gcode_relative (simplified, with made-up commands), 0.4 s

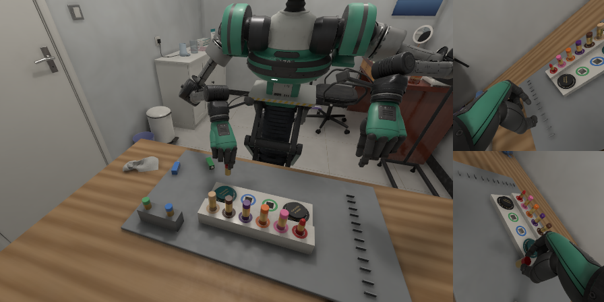R 439 -109 871, 0 -1 -100, 85 52 -1, 6, tips 15 32 124, 15 62 125, 6 45 63, -10 42 57, -22 42 51. L 426 243 971, -1 -1 -100, -100 -1 1, 15, tips 15 -26 125, 16 -68 126, 6 -43 74, -10 -40 66, -21 -39 60. Base. Camera 928 51 1292, -77 -26 -59, -32 95 0

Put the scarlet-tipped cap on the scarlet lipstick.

T1 G91 G1 X45.2 Y70.0 Z36.1 A0.0 B0.4 C2.3 S0.0
